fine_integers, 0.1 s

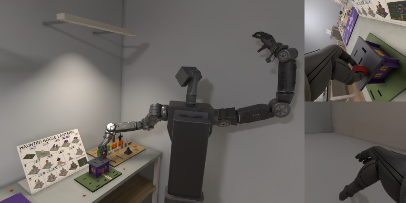R 129 -361 960, 96 28 -6, -8 45 89, 81, tips 13 -10 103, 18 89 104, 3 90 105, -11 90 102, -24 88 86. L 93 575 129, -27 -32 -91, 85 -52 -7, 6, tips 15 -26 104, 13 -51 106, 6 -38 52, -8 -36 47, -18 -35 43. Base. Camera -1123 108 818, 97 11 -21, 12 -99 6
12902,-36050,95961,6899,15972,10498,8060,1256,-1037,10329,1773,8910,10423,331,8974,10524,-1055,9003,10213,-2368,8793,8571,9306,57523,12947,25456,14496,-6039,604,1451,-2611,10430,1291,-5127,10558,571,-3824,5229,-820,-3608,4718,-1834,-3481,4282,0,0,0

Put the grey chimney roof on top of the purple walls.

12904,-36048,95967,6898,15974,10497,8060,1252,-1034,10329,1776,8898,10428,330,8961,10529,-1056,8989,10218,-2367,8783,8577,9240,57498,12402,25769,13588,-6114,0,1475,-3910,10033,1594,-3614,10026,569,-3830,5228,-831,-3584,4704,-1807,-3482,4277,-6,27,1
